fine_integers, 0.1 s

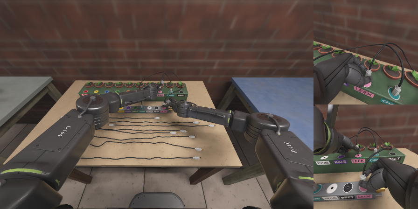R 631 -46 872, 26 64 -72, 94 -34 4, 3, tips 15 29 104, 14 49 106, 5 38 52, -9 36 47, -18 35 43. L 746 -16 914, 47 -59 -65, -80 -60 -3, 2, tips 14 -29 104, 13 -51 106, 6 -38 53, -8 -37 46, -18 -35 42. Base. Camera 135 0 1407, 68 1 -73, 1 -100 0
63053,-4614,87177,-21115,-15022,-8807,267,1507,2854,10404,1362,4938,10587,539,3825,5230,-893,3597,4688,-1825,3483,4266,74634,-1569,91415,22969,-11653,10726,237,1381,-2922,10373,1318,-5057,10552,566,-3782,5290,-825,-3670,4649,-1846,-3535,4223,0,0,0

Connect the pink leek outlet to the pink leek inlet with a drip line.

62984,-4717,87153,-21455,-15492,-8707,0,1513,4102,9948,1537,3748,10174,536,3830,5228,-912,3619,4659,-1787,3482,4264,74597,-1543,91213,22966,-11655,10730,0,1400,-4062,9978,1430,-3963,10149,563,-3786,5286,-831,-3685,4624,-1794,-3452,4290,-18,1,0
